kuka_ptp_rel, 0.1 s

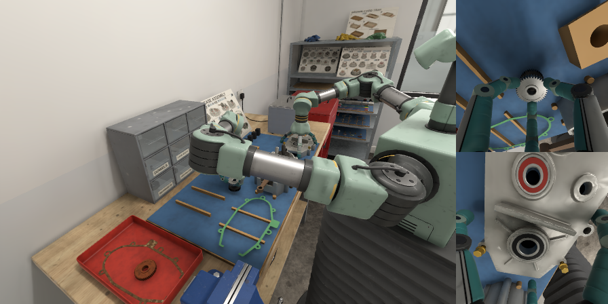R joints 106 35 -117 91 -103 87 19, 544 -213 36, 0 -2 -100, -99 -14 0, 142, tips 0 -99 136, 86 49 135, -85 49 136. L joints 104 40 -107 97 -110 97 -43, 522 227 59, -1 0 -100, 39 -92 0, 44, tips 0 29 146, 26 -15 146, -26 -15 146. Torso joints 352. Base. Camera -47 655 567, 72 -51 -47, -60 -80 -6

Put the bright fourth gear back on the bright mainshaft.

R: PTP_REL {A1 -0.02, A2 -0.01, A3 0.00, A4 -0.05, A5 0.01, A6 0.00, A7 -0.04}
L: PTP_REL {A1 1.13, A2 -1.03, A3 0.44, A4 -0.29, A5 0.63, A6 1.22, A7 0.39}
L: GRIP(29.2)
